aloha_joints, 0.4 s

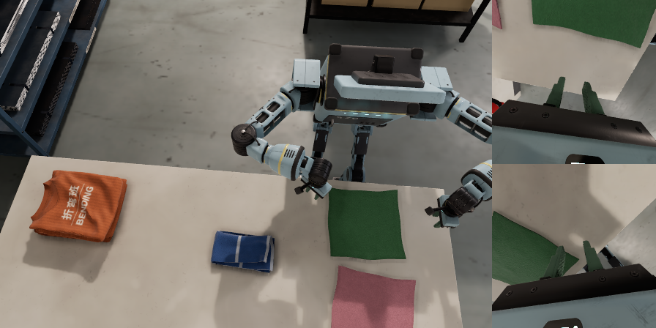R joints 116 44 -84 117 -87 95 -67, 440 -182 960, -1 -1 -100, -64 -77 1, 35. L joints 128 53 -101 101 97 -87 -43, 512 296 960, -1 -1 -100, -100 0 1, 34. Torso joints 408. Base. Camera 1071 -351 2418, -45 -7 -89, -10 99 -3
[2.236, 0.932, -1.759, 1.765, 1.693, -1.522, -0.752, 0.31, 2.026, 0.774, -1.473, 2.039, -1.526, 1.667, -1.175, 0.32, 0.408, 0.000, 0.000, 0.000]

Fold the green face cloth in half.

[2.231, 0.911, -1.756, 1.742, 1.694, -1.522, -0.754, 0.31, 2.025, 0.752, -1.474, 2.002, -1.530, 1.667, -1.172, 0.32, 0.408, 0.000, 0.000, 0.000]
